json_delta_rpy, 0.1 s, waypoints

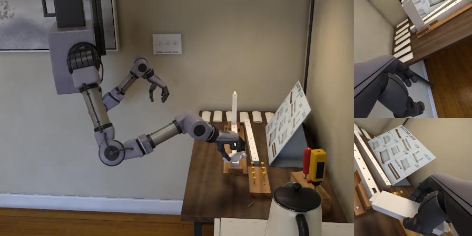R 574 -370 134, 33 -1 -94, 91 25 32, 34, tips 14 23 124, 23 71 125, 5 72 125, -12 42 56, -28 40 51. L 369 288 158, -13 5 -99, -99 -1 13, 42, tips 15 -18 124, 23 -76 126, 5 -75 125, -13 -76 122, -34 -76 109. Base. Camera 129 -1692 853, 16 91 -37, 98 -18 -3

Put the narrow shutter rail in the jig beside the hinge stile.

{"right": {"position": {"x": 20.4, "y": 67.1, "z": 48.4}, "rotation": {"roll": -30.8, "pitch": -9.9, "yaw": 26.0}, "grip": 0.20, "thumb": {"thumb_x": 6.0, "thumb_y": 34.0, "thumb_z": -12.0}, "index": {"index_x": -2.0, "index_y": -18.7, "index_z": -5.1}, "middle": {"middle_x": 0.0, "middle_y": -17.8, "middle_z": -6.9}, "ring": {"ring_x": 0.1, "ring_y": 0.0, "ring_z": -0.1}, "little": {"little_x": 0.4, "little_y": -0.7, "little_z": 0.5}}, "left": {"position": {"x": 0.2, "y": -0.1, "z": -0.2}, "grip": 0.45, "thumb": {"thumb_x": 0.0, "thumb_y": 1.0, "thumb_z": -0.1}, "index": {"index_x": 0.3, "index_y": -0.7, "index_z": 0.0}, "ring": {"ring_x": -0.2, "ring_y": 0.0, "ring_z": 0.0}, "little": {"little_x": -0.1, "little_y": -0.1, "little_z": 0.0}}, "base": {"forward": 0.3, "left": -0.2, "turn_left": 0.0}}
